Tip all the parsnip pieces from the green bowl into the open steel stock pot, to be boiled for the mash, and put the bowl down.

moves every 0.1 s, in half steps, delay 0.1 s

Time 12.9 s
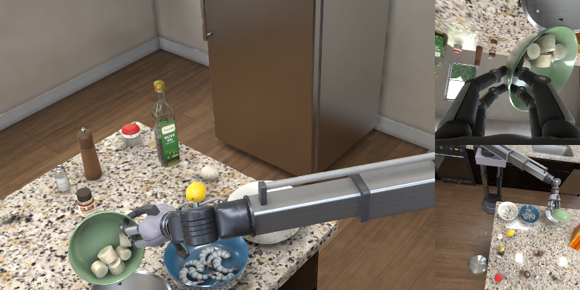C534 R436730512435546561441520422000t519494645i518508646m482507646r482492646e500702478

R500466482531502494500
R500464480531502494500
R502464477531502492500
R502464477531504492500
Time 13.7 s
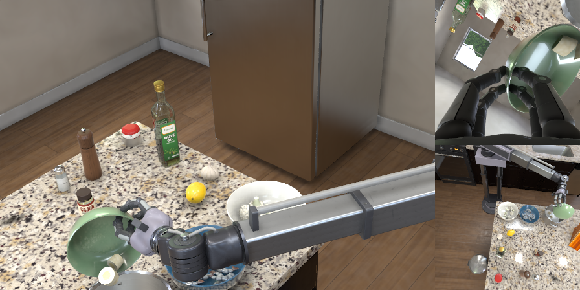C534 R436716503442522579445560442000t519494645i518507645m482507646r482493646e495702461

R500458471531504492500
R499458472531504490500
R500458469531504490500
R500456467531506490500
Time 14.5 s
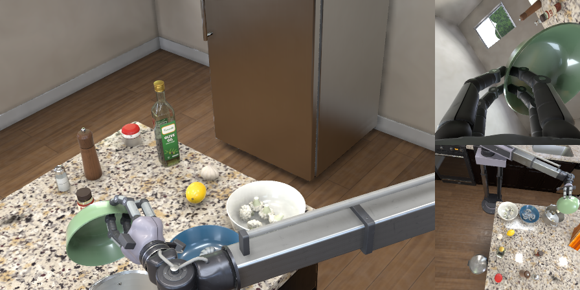C534 R436699491449495586454586478000t518494646i518507645m482506645r482492646e490702446

R500484490510502498500
hold
hold
hold
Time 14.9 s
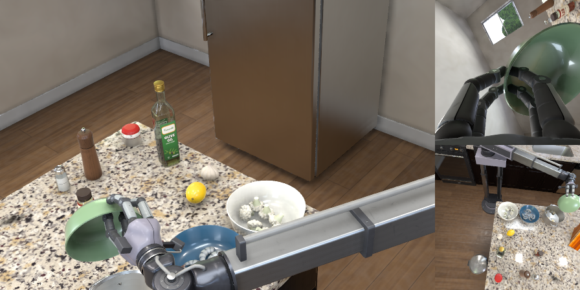C534 R436696489451491586455588484000t518494646i518507645m482506645r482492646e490702444

R500498500500500500500
hold
hold
hold
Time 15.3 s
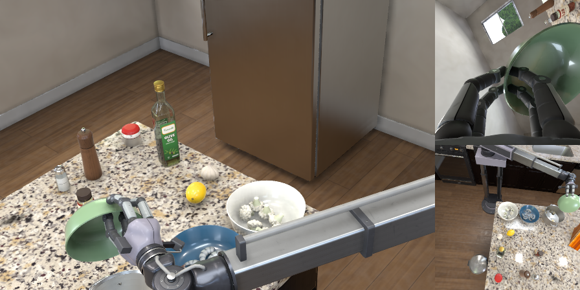C534 R436696489451491586456588484000t518494646i518507645m482506645r482492646e490702444

hold
hold
R502506508494500503500
R501516516487498507500t500525484i501463473r501540468
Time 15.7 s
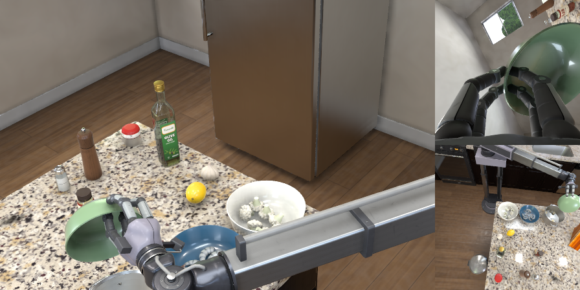C534 R436696489451491586456588484000t518494646i518507645m482506645r482492646e490702445

R503526526479494508500
R502536530472492512500
R503548538462492516500
R503556544454494517500
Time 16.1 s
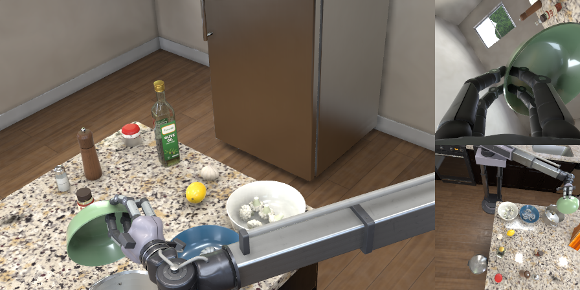C534 R436703494447502585451581467000t519494645i518507645m482506645r482492646e492702452

R501560549451496520500
R501560547451496520500
R500556541451498518500
R502556540451498518500
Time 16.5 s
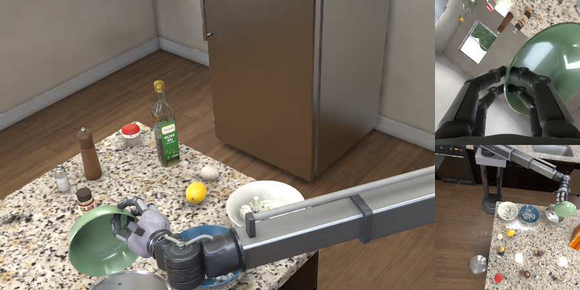C534 R436716504443523579443558442000t519494646i518507645m482506645r482492646e495702464

R501554536450498516500
R501554535450498516500
R500550529450496514500t499526484i501463474m501463474r501540468
R501544526450496514500
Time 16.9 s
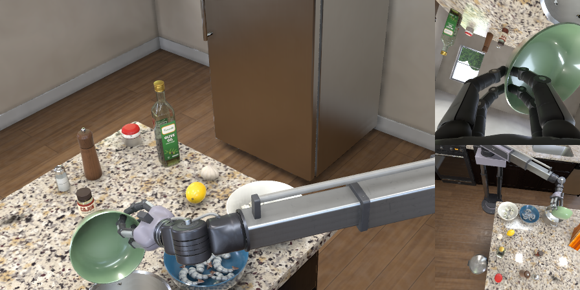C534 R436728511438542566439527426000t519494646i518507645m482506645r482492646e498702477

R503540524448496514500
R502534522448498514500
R502528520450498514500
R501522516450498514500
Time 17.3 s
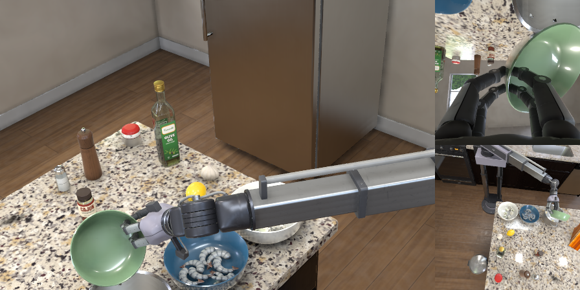C534 R436737515432556547440493421000t518494646i518507645m482507646r482493646e503702492

R501518516448500514500
R500514512449502512500i501463474m501463473r501540468
R503514518449504508500
R505514524448506504500
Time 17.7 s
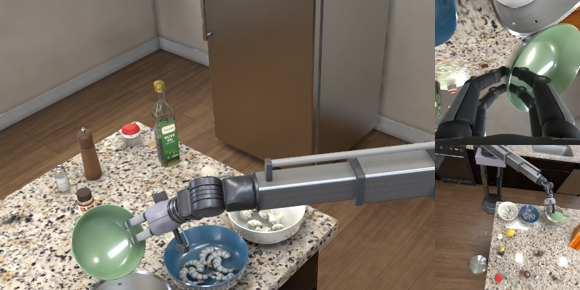C534 R435741517427563525441460429000t518494645i518507645m482507646r482493646e505702506

R508518539449508498500
R509522555451510491500
R512522573453510489500
R517518588455510486500
